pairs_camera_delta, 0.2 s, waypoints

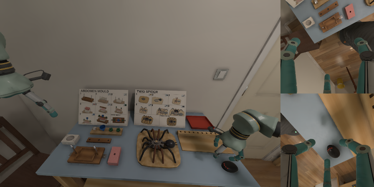R 430 314 497, -5 86 50, 92 -15 36, 70, tips 0 -43 147, 37 22 147, -37 21 147. L -395 73 338, 0 87 49, 100 1 -1, 142, tips 0 82 147, 71 -41 147, -71 -41 147. Base. Camera 628, 0 -87 -50

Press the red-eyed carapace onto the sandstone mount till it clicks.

R: position x=+78 y=+27 z=-13 rotation rx=+0.7 ry=-31.8 rz=-21.0 thumb thumb_x=+0 thumb_y=+0 thumb_z=+0 index index_x=+0 index_y=+0 index_z=+0 middle middle_x=+0 middle_y=+0 middle_z=+0 | L: position x=+0 y=+0 z=+0 | base forward=+1 left=+1 turn_left=+0.0
